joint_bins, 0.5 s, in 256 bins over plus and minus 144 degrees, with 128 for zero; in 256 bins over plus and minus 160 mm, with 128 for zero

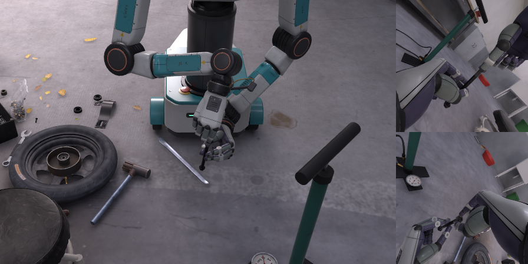R joints 40 17 -62 117 -16 -108 71, 453 -29 338, -11 -12 -99, 95 -30 -7, 2, tips 15 34 122, 16 64 122, 6 36 86, -8 31 78, -18 32 71. L joints 18 14 -57 72 61 55 43, 442 -32 267, 64 -76 -2, -76 -64 -1, 6, tips 15 -37 122, 24 -59 122, 6 -56 123, -8 -29 64, -17 -31 56. Torso joints 10. Camera 1444 -141 1216, -76 6 -65, 5 100 4

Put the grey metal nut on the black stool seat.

129 131 128 130 131 132 124 0 129 136 125 129 123 126 129 126 123 128 127 124 129 127 122 128 128 128 128 128 128 128 0 128 128 128 128 128 128 128 128 128 128 128 128 128 128 128 128
